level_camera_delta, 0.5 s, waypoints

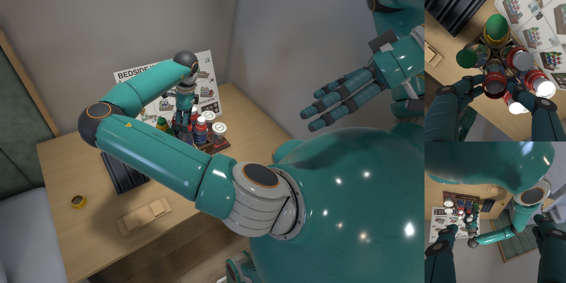R 208 250 325, -62 78 9, -46 -28 -84, 126, tips 0 -75 146, 12 74 147, -12 74 147. L -43 594 606, 0 100 0, 21 0 98, 36, tips 0 27 146, 12 -25 146, -12 -27 147. Base. Camera 775, 6 75 66, 100 -9 0

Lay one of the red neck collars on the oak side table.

R500500500t500500500i500500500m500500500 L542469502501499501485t500494498i500504500m500506499 B500500500
